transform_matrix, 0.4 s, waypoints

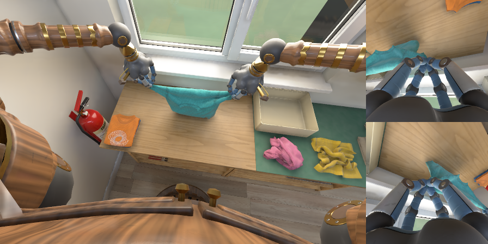R 641 -166 1149, 11 18 -98, 17 97 20, 4, tips 0 -12 180, 11 -1 180, -2 12 179, -11 -1 180. L 644 276 1148, 10 -17 -98, -41 89 -20, 2, tips 0 10 180, 12 -2 181, -1 -11 180, -8 0 182. Base. Camera 102 11 1800, 46 7 -88, 15 -99 0
right matrix: -0.979 0.171 0.107 0.641 0.188 0.966 0.179 -0.166 -0.073 0.195 -0.978 1.149; gripper: 0.004; thumb: 0.000 -0.012 0.180; index: 0.011 -0.001 0.180; middle: -0.002 0.012 0.179; ring: -0.011 -0.001 0.180
left matrix: -0.906 -0.410 0.102 0.644 -0.422 0.890 -0.174 0.276 -0.020 -0.201 -0.979 1.148; gripper: 0.002; thumb: 0.000 0.010 0.180; index: 0.012 -0.002 0.181; middle: -0.001 -0.011 0.180; ring: -0.008 0.000 0.182
base: 0.000 0.000 0.000

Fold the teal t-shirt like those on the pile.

right matrix: -0.979 0.171 0.108 0.641 0.188 0.966 0.179 -0.165 -0.074 0.195 -0.978 1.183; gripper: 0.000; thumb: 0.000 0.016 0.160; index: -0.029 0.000 0.149; middle: 0.000 -0.026 0.150; ring: 0.028 0.000 0.149
left matrix: -0.906 -0.410 0.103 0.644 -0.423 0.889 -0.174 0.276 -0.020 -0.202 -0.979 1.183; gripper: 0.000; thumb: 0.000 -0.018 0.160; index: -0.030 0.000 0.149; middle: 0.000 0.030 0.148; ring: 0.034 0.000 0.148
